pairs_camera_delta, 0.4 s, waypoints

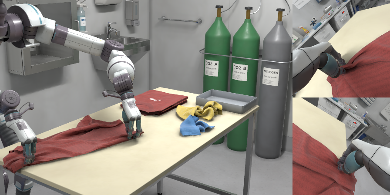R -480 253 1707, 0 96 29, 63 22 -75, 0, tips 20 46 154, 29 61 154, 6 62 154. L -69 176 1959, 0 96 29, -52 -25 81, 2, tips 21 -41 154, 35 -62 155, 5 -64 155. Base. Camera 764, 0 -96 -29

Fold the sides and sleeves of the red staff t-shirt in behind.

R: position x=+6 y=+3 z=-2 rotation rx=+0.0 ry=-0.2 rz=-0.1 thumb thumb_x=+4 thumb_y=+29 thumb_z=-12 index index_x=-1 index_y=-19 index_z=-8 middle middle_x=+1 middle_y=-6 middle_z=-3 | L: position x=+4 y=+2 z=+2 rotation rx=+0.5 ry=-0.5 rz=-0.1 grip=-2 thumb thumb_x=+3 thumb_y=-30 thumb_z=-11 index index_x=-6 index_y=+18 index_z=-8 middle middle_x=+1 middle_y=+10 middle_z=-5 | base forward=+0 left=+0 turn_left=+0.0
